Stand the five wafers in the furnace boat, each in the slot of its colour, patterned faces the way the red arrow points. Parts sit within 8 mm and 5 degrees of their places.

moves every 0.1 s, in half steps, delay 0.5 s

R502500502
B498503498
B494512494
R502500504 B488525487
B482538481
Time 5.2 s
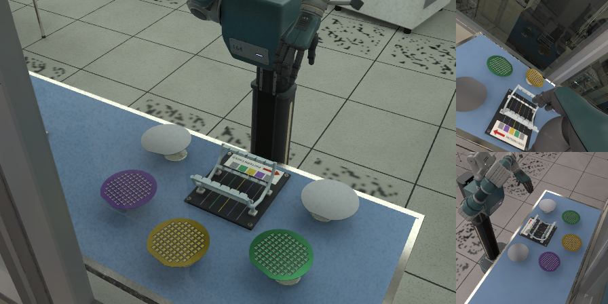C539 R543662527500600500444500417096t515488623i521606624m504606625r487607622l472604602e479586559

B476548476
B473554473
B472558471
B472558471
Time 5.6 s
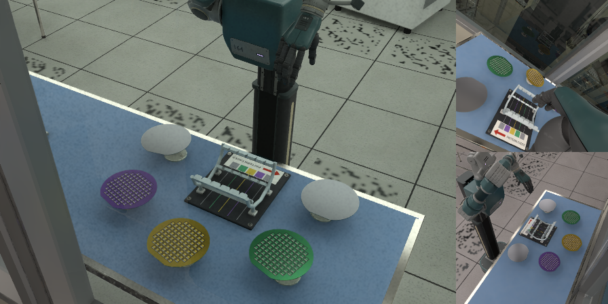C539 R544662527501600500443501418096t515488623i521606624m504606625r487607622l472604602e481586559

B474555472
B476549475
B480541479
B485530484
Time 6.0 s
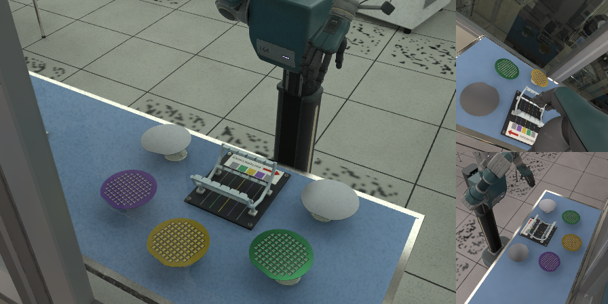C539 R562662522500600500437500422096t515488623i521606624m504606625r487607622l472604602e498586559

B492517490
hold
hold
hold
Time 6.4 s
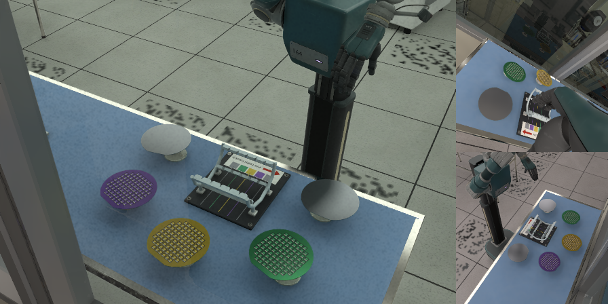C539 R579662515500600501432500427096t515488623i521606624m504606625r487607622l472604602e519586557

hold
hold
hold
hold
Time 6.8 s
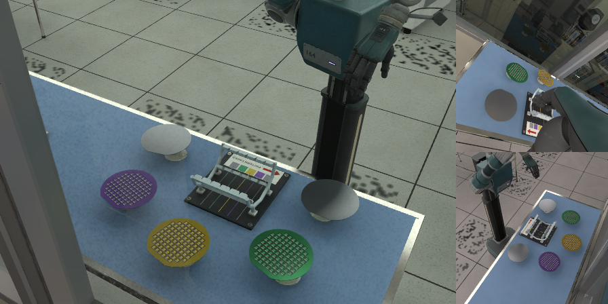C539 R584662513500600500430500429096t515488623i521606624m504606625r487607622l472604602e527586556

hold
hold
hold
Ri501500500r500495501
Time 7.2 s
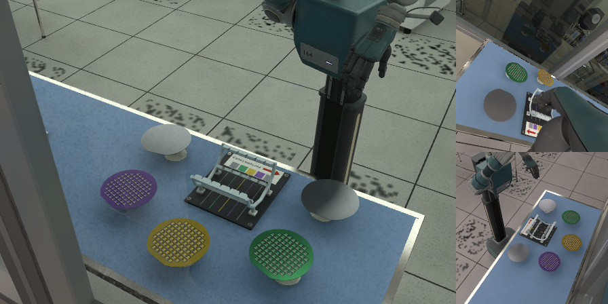C539 R583662513500600500430500429096t515488623i521606624m504606625r487607622l472604602e526586556

Rm501500500r500472499l501485506
Ri502500500m502500500r501440477l505454502
Rr502442452l507437477
Rr505468448l506454454
Rr502494469l504483458
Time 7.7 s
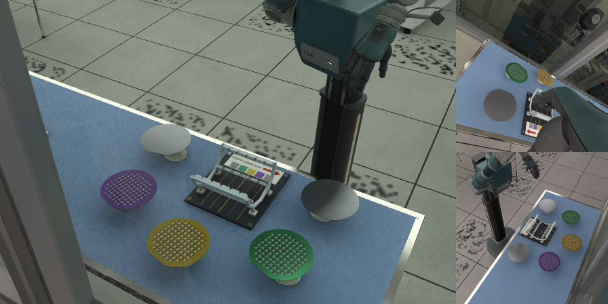C539 R583662513500600500430500429096t515488623i521606624m504606625r487607622l472604602e527586556

Rr500500490l501499481
Rr500500498l500502495
R496502498502502498500t500504501i500493501m500496500r500500498l501501497
R481504487504504490500t500510501i500487501m500490500e476496509
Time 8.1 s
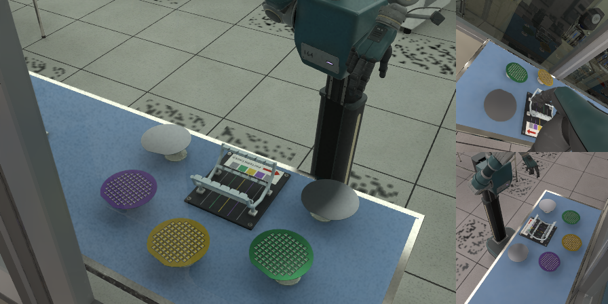C539 R584662513500600500430500429096t515488623i523605624m506606625r490541587l477545593e527586556

R463508471505508478500t500511501i501486501m500488500r500500499e446504508
R444512460509510468500t500512500i501489500m500488500e412528496
R434518451510512462500t500512500i500489500m500488500
R428524447510516456500t500513500i500489500m500488500
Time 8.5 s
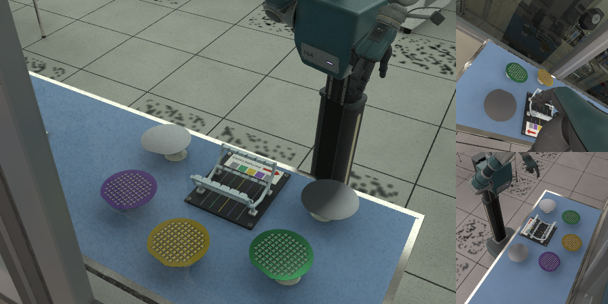C539 R583662513500600500430500429096t515488623i523605624m506606625r490540567l478539562e527586556

R428528449508518452500t500513500i500489500m501488500
R430532455506518450500t500512500i500488500m501488500
R436538463504520452500t500510500i500488500m500488500
R445546474504524452500t500509500i500487500m500488500
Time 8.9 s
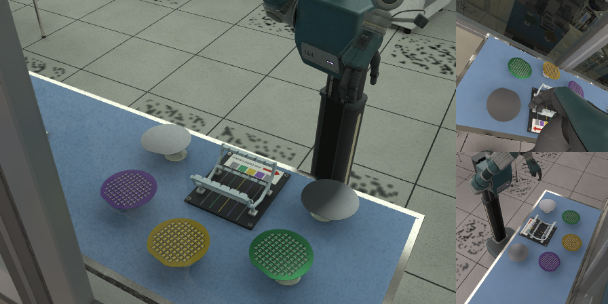C539 R576664506517598505427516433073t515502624i524588626m506592625r490540566l479539560e517588556

R459554488502528452500t500509500i500494500m500489500
R474562505500534454500t500510500i500495500m500495500
R489566522500538460500t500503500m500496500e443558536
R501566534503540464500t500504500e457544534
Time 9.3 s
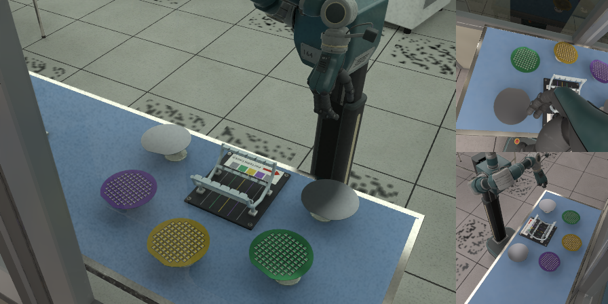C539 R562669496550586507430545444042t515517624i524573626m507576625r490540566l479539560e492602556

R508564538505540468500t500503499i499497499m500496499
R507562536507540472500t500501500i500500499m500499500
R505558532507540474500t500501500i500501500
R501556528509542472500
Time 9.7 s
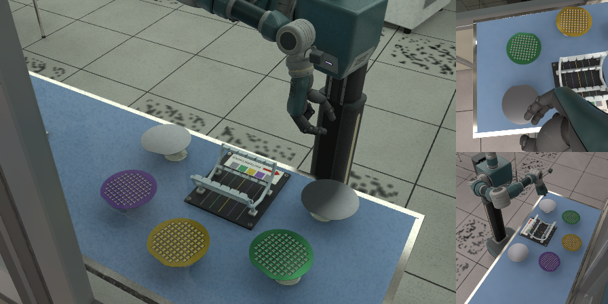C539 R555680494576565494439568459021t515529625i524564626m506565625r490540566l479539560e474619561

R497554524509544472500
R493554518511546470500
R488554512511546468500
R482556509511546466500
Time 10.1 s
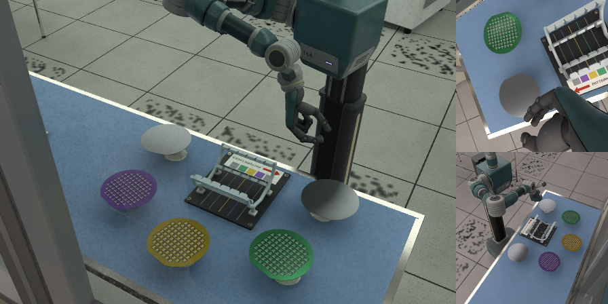C539 R556692500584547473447582477016t515531624i524562625m506562625r490540566l479539560e467627567

R478556505509544468500
R476554499505542472500
R478550493501536476500e494588544
R484546493499526484500
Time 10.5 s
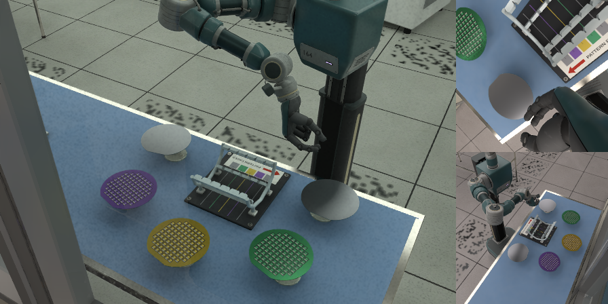C539 R555702504581532450462592498017t515531624i524563626m507562625r490540566l479539560e462639571

R490536494498516490500
R496520498
R500506500500502500500
R504500500
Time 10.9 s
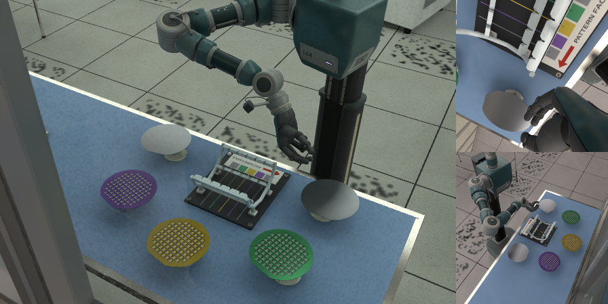C539 R549713503568518429485598510017t515531624i524563626m507562625r490540566l479539560e458660579

hold
R504504498
R506516496
R508528492
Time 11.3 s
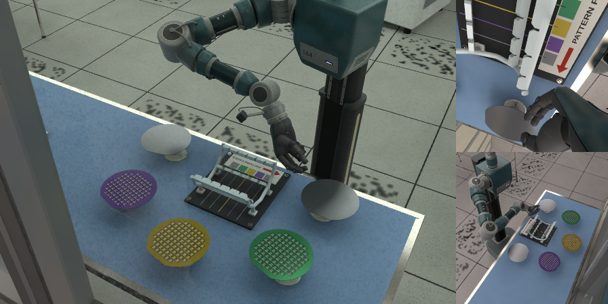C539 R546719502561513422492599510017t515531624i524563626m507562625r490540566l479539560e458671585

R510536490
R509536486
R513532483e513520481
R519524479e513514475
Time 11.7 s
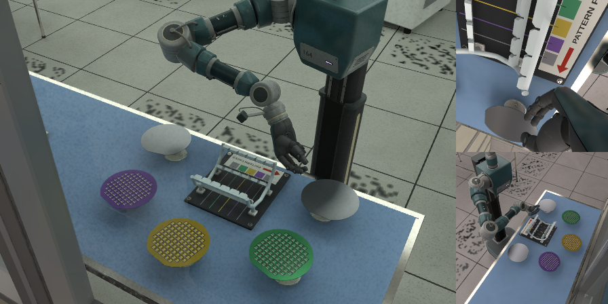C539 R547719502561514422492599511017t515531624i524563626m507562625r490540566l479539560e458671585

R521514475
R521506475
R517502479
R513500485
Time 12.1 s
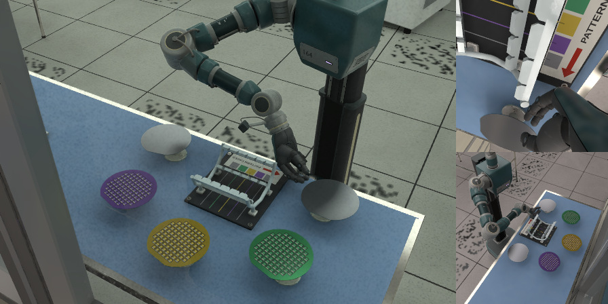C539 R548726499561514422492599511017t515531624i524563626m507562625r490540566l479539560e460677583

hold
hold
hold
Rt500504500i500495500m500495500
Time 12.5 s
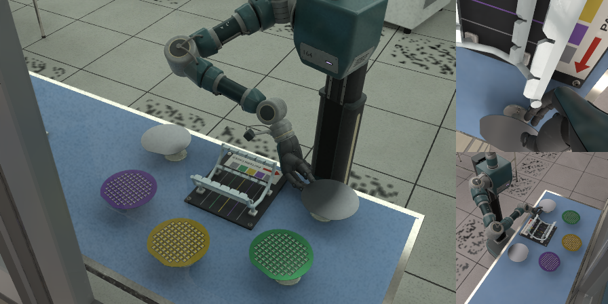C539 R552729494562513422492599511017t515531624i524563626m507562625r490540566l479539560e463679578

Rt500505500i500494500
R504500500i500494500m500494500
Rt500504500i500494500m500494500
Rt500504500i500494500m500494500
Rt500504500i500494499m500495499
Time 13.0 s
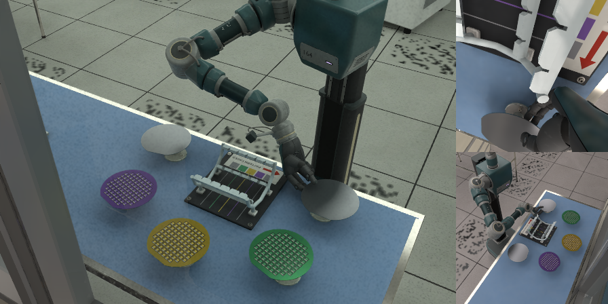C539 R553729493561513422492599511016t515531624i524563626m507562626r490540566l479539560e464680576

Rt499504500
R502496500t500503499
R502486502t501510496i499496498m499495497r500500498l500500498
R504468502500500502500t502516494i498493497m499492496r500500497
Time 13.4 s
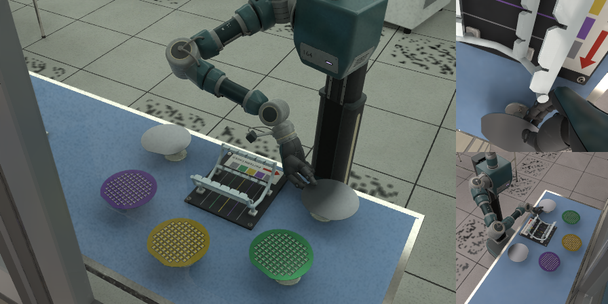C539 R553729493561514422492599511003t515537624i524555626m507554626r490540566l479539560e464680576

R504446506504498506500t502517493i497492497m499492496r500500497l500500497e491452484
R506420510506496512500m499492496r500500497e489420472
R503408514513496517500r500500497l501501498e489390466
R495408516517496525500r500500497l501501498e500374462
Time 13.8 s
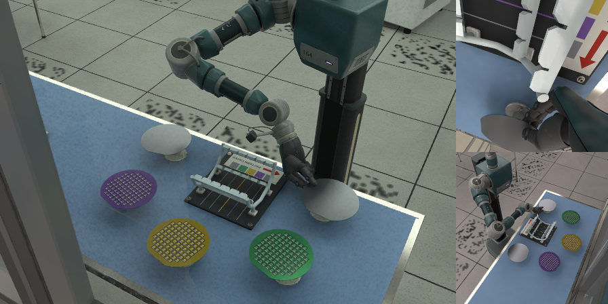C539 R553728493561514422492599511000t515538625i524552625m507552626r490540566l479539559e464680576

R481414515521494531500r500500497l501501498
R464424509524494537500l500500498
R450432500526494541500r500501497l500500498
R440438492526494547500
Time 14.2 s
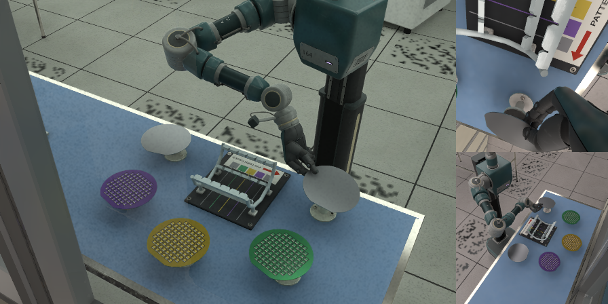C539 R553716495562519424486598514000t515540624i523551625m506551625r490540562l479539556e463671573

R437444489528494549500l500501498
R437450489528494549500
R443454486528494551500r499501499
R447460488528496551500e557430468
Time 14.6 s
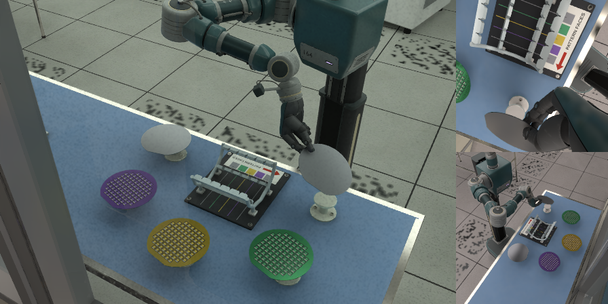C539 R547701498557544431464589527000t515540624i523551625m506551625r491540559l479540554e463645567

R455464488530496551500
R460470490530496551500t501516494r500502499
R466476489530498551500
R470486489528500549500e562488449
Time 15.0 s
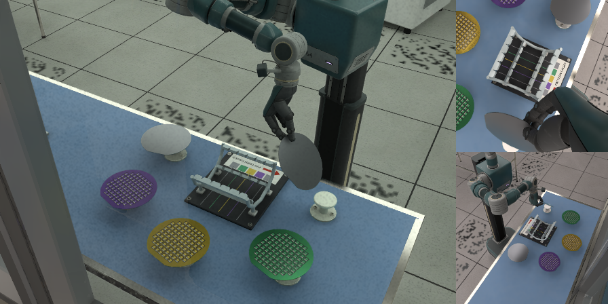C539 R533691497540573444436566540000t515540624i523551625m506551625r491541557l479541552e469626564

R476498489526500541500e544520450
R482514493519500531500e522542457
R488522496513502519500e511544468
R496514500506502510500e503526482
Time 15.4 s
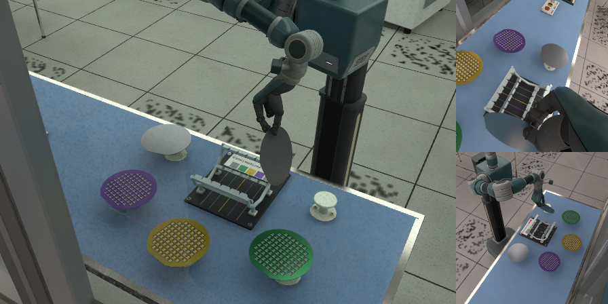C539 R523685495512592462417530547000t515540624i523551625m506551625r490543556l478541551e481613557

R500504502
hold
R502500502
hold
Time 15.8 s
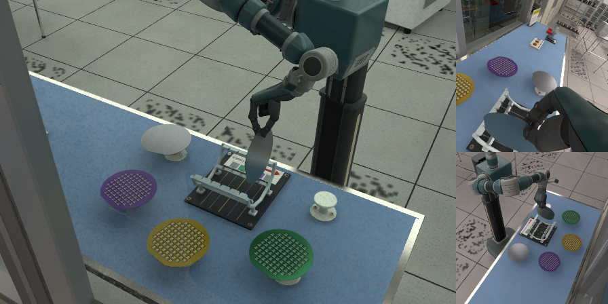C539 R517686494487597478413500550000t515540624i523551625m506551625r490543556l478541551e491615548

Rl501499502
hold
hold
Rl501499501
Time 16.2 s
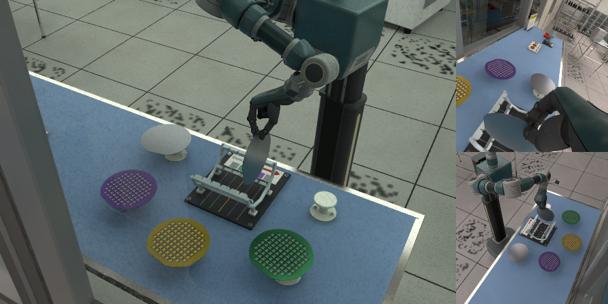C539 R516687494484597480414497551000t515540624i523551625m506551625r490543556l478541551e491618545

hold
Rl501499501
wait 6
R504500502
hold
hold
hold
R500508502500498502500
R498516500e492524494
R496522500502498504500e488534492
R494522500502498504500e490534492
R496522500e492530494
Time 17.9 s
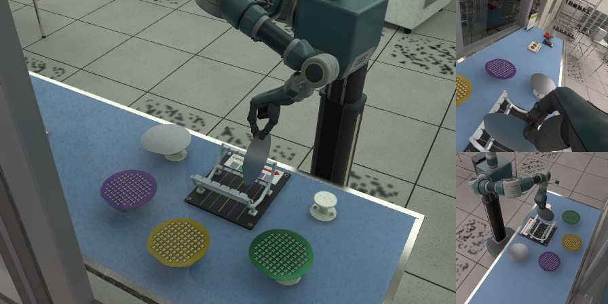C539 R516687494484597480414497551000t515540624i523551625m506551625r490543556l479539553e491618545

R500522502500498502500e490532494
R502522502e492532494
R502524502e492532494
R502524500e494534494
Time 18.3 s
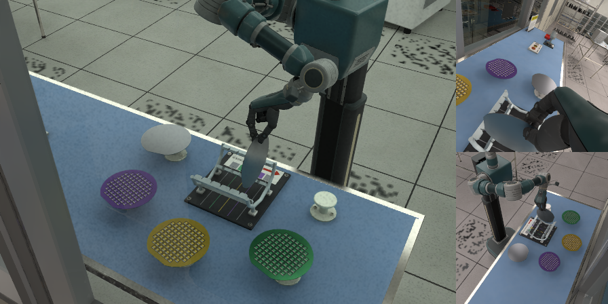C539 R515691494483597480413495549000t515540624i523551625m506551625r490543556l479539553e490622544

R502522502e492534496
R502520502e494532496
R502516502e494524498
R502514502e496518498
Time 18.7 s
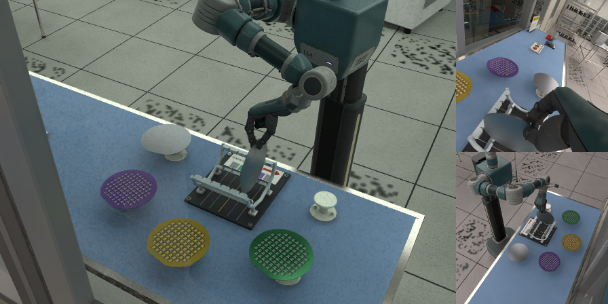C539 R515695494482596481413494548000t515540624i523551625m506551625r490543556l479539553e488628543

R502512502
hold
hold
hold
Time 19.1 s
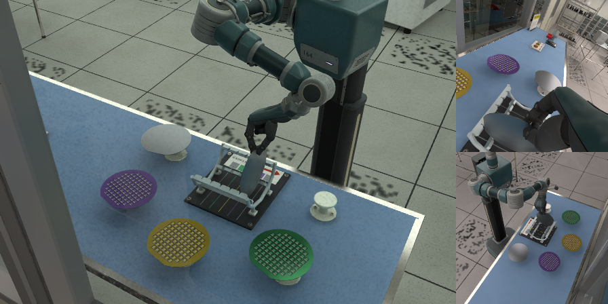C539 R515700494482596480413494548000t515540624i523551625m506551625r490543556l479539553e487635542

Rt501508497i499496498m500496498l500499500
R504500502t500501500i500499500m500499500l500500501
Rt500499500i500501500m500501500l500501500
Rt500499500i500502500m500502500l500501500
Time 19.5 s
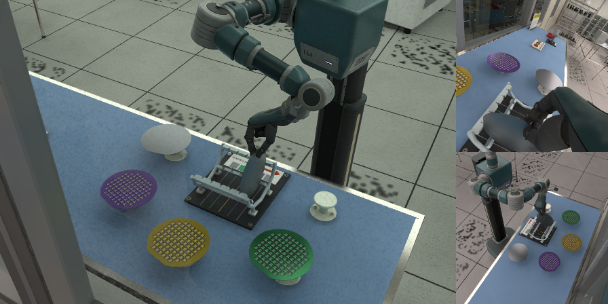C539 R515702494482596480413494548000t515540624i523551625m506551625r490543556l479539553e487637542

R504498502t500498500i500503500m500503500
R504492502500500498500t500498500i500503500m500503500
R500472502498500494500t500493500i500509500m500509500r500500503l501500502
R490456502496500488500t500495500r500498506l501499503
R470458499489502474500t500496500r500497507e454462550
R446472494480504463500r500499504l500500502e435456575
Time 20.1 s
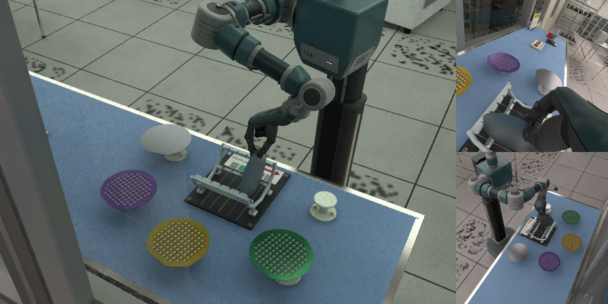C539 R515702494482596480413494548001t515538624i523553626m506553625r490543556l479540553e487637542

R420490495476506455500r500500502l500500502e416474600
R404504502474506453500r500500502e407510614
R392514510476508455500l500500502
R387516515476508459500r500500502e421560621
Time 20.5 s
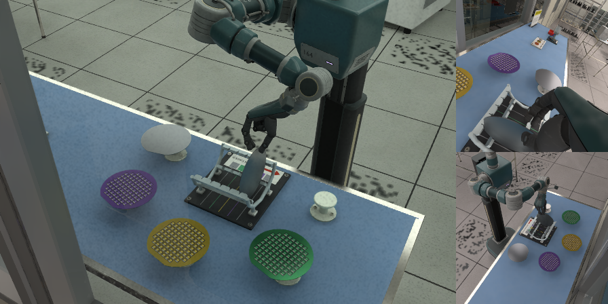C539 R514696494488597478413500548015t515532624i523562625m506561625r490542560l479539556e485635544

R387520521476510463500r500500502e435564623
R385522525477510467500r500499501
R387524527477512467500r500499501
R387528529479512467500
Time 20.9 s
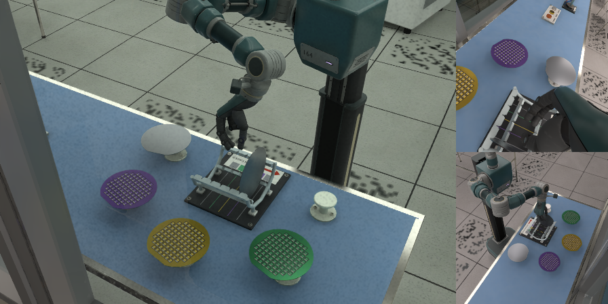C539 R498694492517591462420535549016t515531624i523563626m506562625r490541564l479539558e469630562

R389530531477512467500
R391530532475512467500
R393534534475514467500
R395536536475514467500
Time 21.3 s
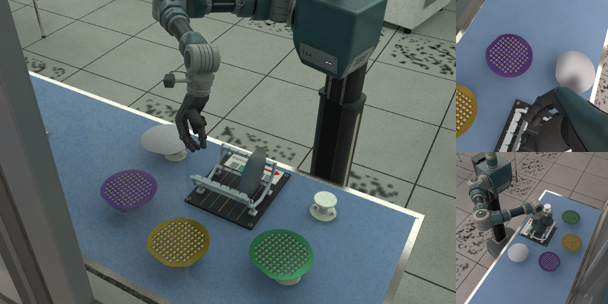C539 R475698496536577447436562546017t515531624i523563626m506562625r490540566l478539559e455642587

R399540536473516467500
R403542536471516469500
R411542536471518473500
R421542533473518477500
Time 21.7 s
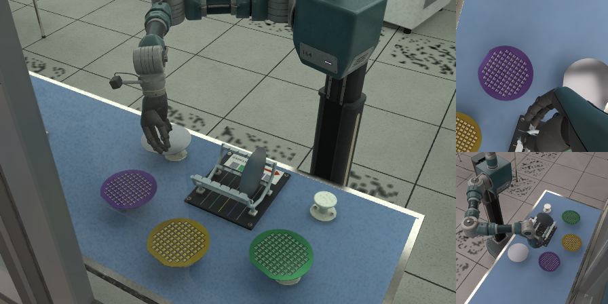C539 R452703502547556432457582538017t515531624i523563626m506562625r490540566l478539559e452652605

R441542526479514483500
R463540518486510491500
R486524509492506496500
R498508502
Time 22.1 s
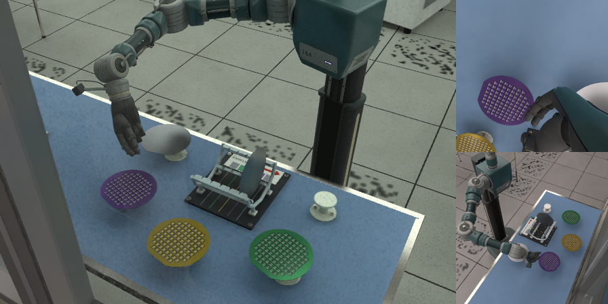C539 R431711508549530418481595524017t515531624i523563626m506562625r490540566l478539559e453663614

R504498500
hold
hold
hold
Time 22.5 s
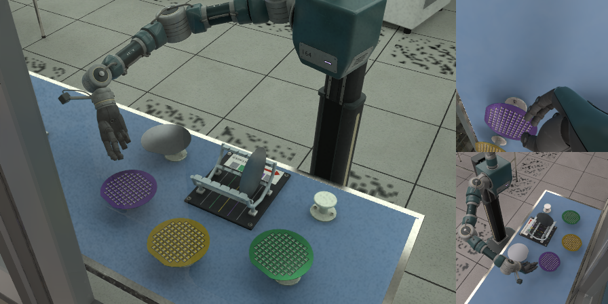C539 R419718513544514411494599512017t515531624i523563626m506562625r490540566l478539559e454671615

R504496500
R506496498
hold
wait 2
R504512498
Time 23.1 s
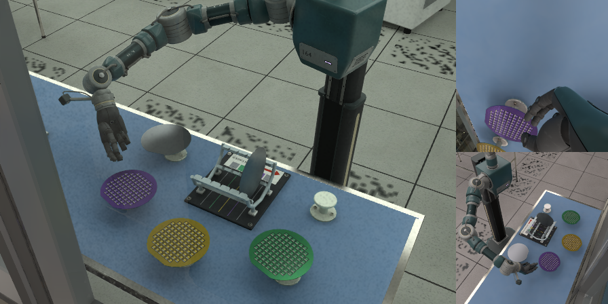C539 R419719513543513411494599512017t515531624i523563626m506562625r490540566l478539559e455672615

R504524496
R506534492
R506534490
R509534486
R511526480
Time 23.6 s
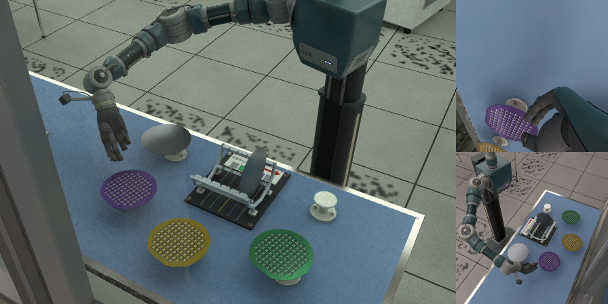C539 R419719513543513411494599512017t515531624i523563626m506562625r490540566l478539559e455672615

R515516475
R515508475
R515502477
R511498482
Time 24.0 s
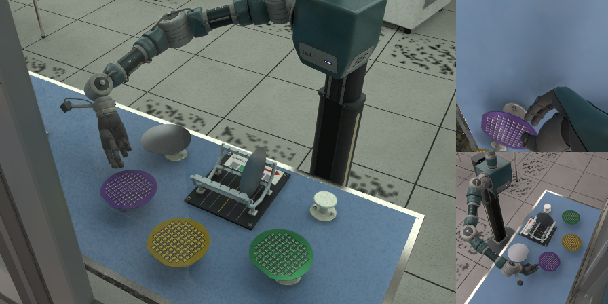C539 R419725511543513411494599512017t515531624i523563626m506562625r490540566l478539559e455675613

R510496490
R506498496
hold
hold
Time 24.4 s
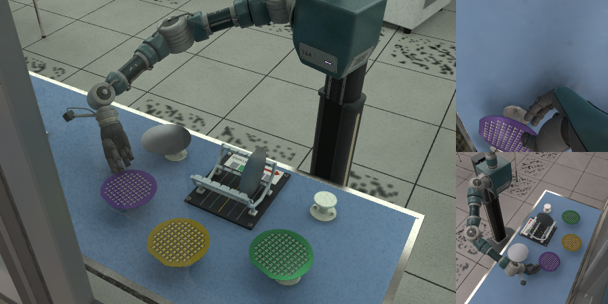C539 R421729507543513411494599512017t515531624i523563626m506562625r490540566l478539559e456677609

hold
Rt500503500i501497500m500497500
Rt500505500i501495500m500495500
Rt500505500i500494500m500495500
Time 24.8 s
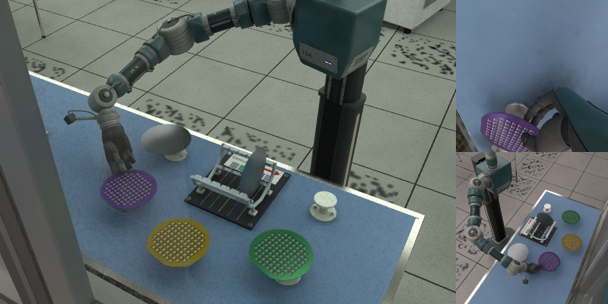C539 R422729504543513411494599512017t515531624i523563626m506562625r490540566l478539559e456677607

Rt500505500i500494500m500495500
Rt500504500i500494500m500495500
Rt500504500i500494500m500495500
Rt500504500m500495500
R504494502t500501499m500499499
R504488500t501507497i499496498m500497498r500500499
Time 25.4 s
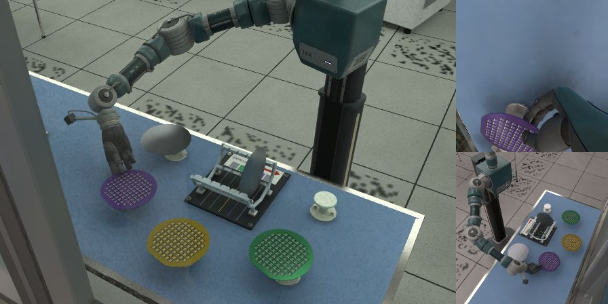C539 R422729504543513411494599512008t515535624i524558626m506558625r490540566l478539559e456677607

R504472500502498502500t502514495i498493497m499495497r500500497l501501498
R508456498t502518493i498492496m499493496e492472504
R516430497506496508500r500500497l501501497
R524412495510494512500t502516494m500492496r500500497
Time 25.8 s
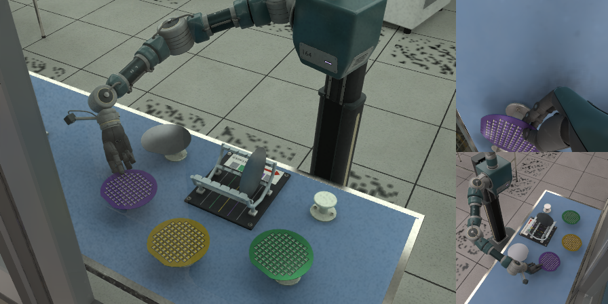C539 R422729504543513411494599512000t515538625i524552626m506553626r490540566l478539559e456677607

R538398492517492517500i497492497r500500497l500500498
R552398490521492523500r500500497l500500498
R568404489523492529500
R576412489523492531500r500501497l500501498
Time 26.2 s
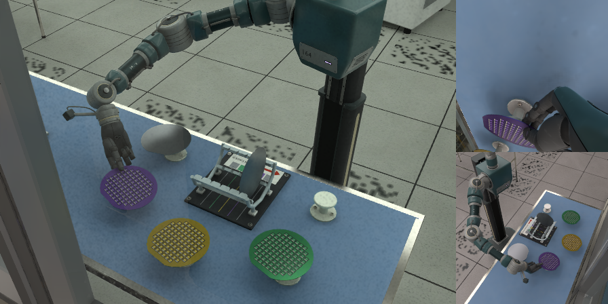C539 R423724504544514411493599513000t515540624i524551625m506553625r490540564l479540558e455674608

R586422491523492533500
R592430490521494535500l500501498
R600440490521494535500r499501498l500501498
R602446492522494537500
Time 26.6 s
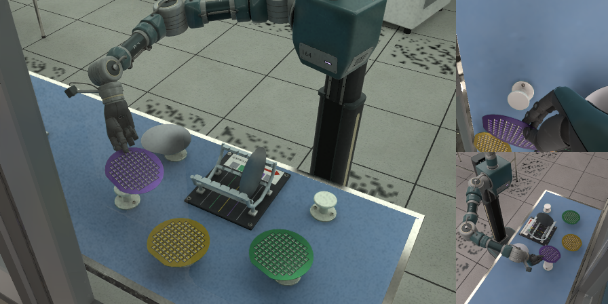C539 R430706503545529416481596523000t515540624i524551625m507552625r490540560l479540555e453662612

R606456492522494537500
R608464494522496539500r500502499e513438435
R612472495522496539500
R612478495520496539500
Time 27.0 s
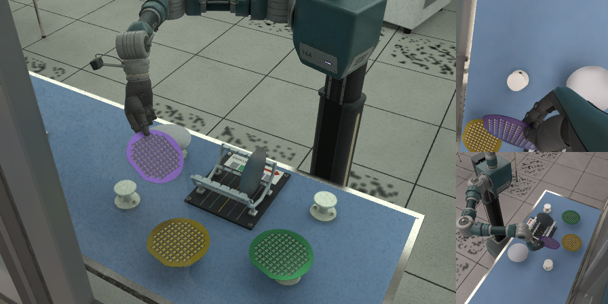C539 R446691501540552424458584536000t515540624i524551625m507552625r491541558l479541553e452649610

R612486497520496539500
R612492497520496541500
R612502499520496541500e571436385
R610510500518496541500e597416386
